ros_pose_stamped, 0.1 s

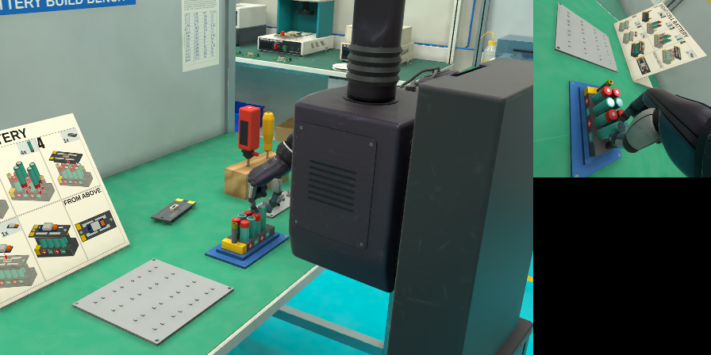R 430 -270 81, 10 -4 -99, 62 78 3, 8, tips 13 25 104, 13 53 106, 6 38 53, -8 36 47, -18 35 43. Base. Camera -317 674 605, 58 -74 -35, -78 -62 3
pose: {position: {x: 0.4299, y: -0.2697, z: 0.0811}, orientation: {x: 0.331, y: 0.942, z: -0.004, w: 0.052}}
gripper: {position: 0.0079}
thumb: {thumb_x: 0.0131, thumb_y: 0.0251, thumb_z: 0.1043}
index: {index_x: 0.0129, index_y: 0.0532, index_z: 0.1056}
middle: {middle_x: 0.0056, middle_y: 0.0379, middle_z: 0.0529}
ring: {ring_x: -0.0081, ring_y: 0.0362, ring_z: 0.0466}
little: {little_x: -0.0183, little_y: 0.0349, little_z: 0.0427}
base: {forward: 0.0000, left: 0.0000, turn_left: 0.000}

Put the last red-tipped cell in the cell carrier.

pose: {position: {x: 0.4298, y: -0.2697, z: 0.0812}, orientation: {x: 0.331, y: 0.942, z: -0.004, w: 0.052}}
gripper: {position: 0.0102}
thumb: {thumb_x: 0.0132, thumb_y: 0.0240, thumb_z: 0.1042}
index: {index_x: 0.0130, index_y: 0.0549, index_z: 0.1054}
ring: {ring_x: -0.0082, ring_y: 0.0359, ring_z: 0.0468}
little: {little_x: -0.0180, little_y: 0.0349, little_z: 0.0427}
